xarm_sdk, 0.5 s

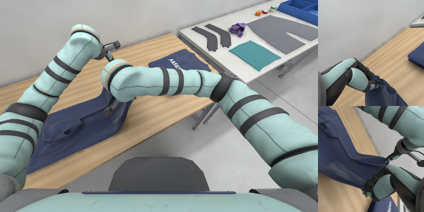R 391 107 1006, 10 -17 -98, 79 61 -3, 0, tips 12 26 104, 17 36 103, 3 35 103. L 587 208 1007, 12 -22 -97, -89 -45 -1, 0, tips 12 -27 105, 17 -41 105, 3 -40 107. Base. Head 0 53. Camera 127 -10 1375, 51 1 -86, 0 -100 -1
right.set_servo_cartesian([391.4, 107.3, 1006.1, -178.2, 11.4, 128.1])
right.set_gripper_position(0)
right.move_thumb(12.4, 25.6, 103.5)
right.move_index(17.5, 35.7, 103.1)
right.move_middle(3.4, 35.2, 103.4)
left.set_servo_cartesian([586.9, 207.7, 1006.6, -179.2, -14.4, -63.3])
left.set_gripper_position(5)
left.move_thumb(12.4, -27.2, 105.4)
left.move_index(17.4, -40.5, 104.9)
left.move_middle(3.0, -40.1, 106.6)
base.move(0.0, 0.0, 0.0)
head.move(0.0, 52.7)

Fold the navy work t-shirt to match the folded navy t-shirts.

right.set_servo_cartesian([387.1, 115.8, 1007.0, -178.2, 12.0, 128.1])
right.move_thumb(16.3, 53.8, 90.6)
right.move_index(14.3, 19.6, 92.9)
right.move_middle(4.4, 28.4, 99.8)
left.set_servo_cartesian([582.8, 216.4, 1007.3, -179.1, -14.9, -63.3])
left.set_gripper_position(0)
left.move_thumb(17.2, -61.6, 88.4)
left.move_index(15.4, -20.4, 93.5)
left.move_middle(4.9, -27.0, 98.9)
base.move(-60.0, 109.6, -0.2)
